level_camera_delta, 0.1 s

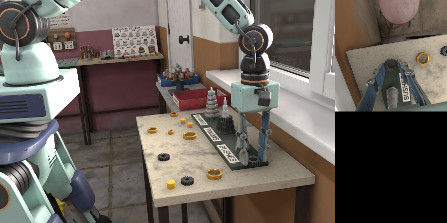R 191 356 728, 0 100 0, -97 0 -26, 38. Base. Camera 1206, -2 30 95, 100 6 0

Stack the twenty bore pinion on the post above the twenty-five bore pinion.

R500464506500481500488 B500500500
